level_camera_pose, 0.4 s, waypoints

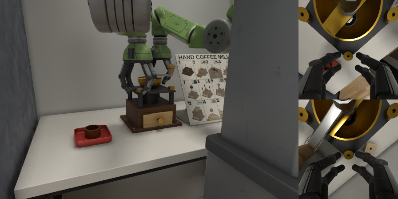R 45 134 851, 0 100 0, -92 0 39, 34, tips 17 -25 146, 18 25 146, -18 17 144, -18 -17 144. L -38 134 657, 1 100 0, 91 -1 -41, 36, tips 19 26 146, 18 -26 147, -18 -26 146, -18 26 146. Base. Camera 287, 0 25 97, 100 0 0
R511533463500600500408500539034t500500500i500500500m500500500r500500500 L491533414501600500591499459036t500500500i500500500m500500500r500500500 B500500500

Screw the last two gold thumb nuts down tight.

R511531463500600500408500539036t501499500i500502500m500508503r500492502 L491532414501600500592499460036
